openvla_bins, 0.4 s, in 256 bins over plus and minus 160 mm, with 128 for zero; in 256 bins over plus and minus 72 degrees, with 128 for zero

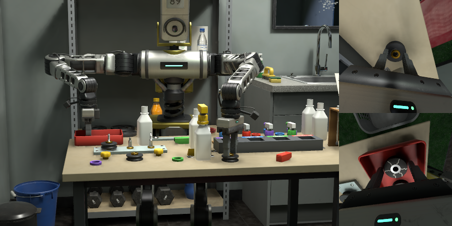R -324 97 2187, 0 99 16, -13 -16 98, 69. L 211 133 1895, 0 99 16, -57 13 -81, 40. Base. Camera 464, 0 -99 -16

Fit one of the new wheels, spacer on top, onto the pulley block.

128 88 122 128 128 128 160 128 128 128 128 128 128 92 128 128 128
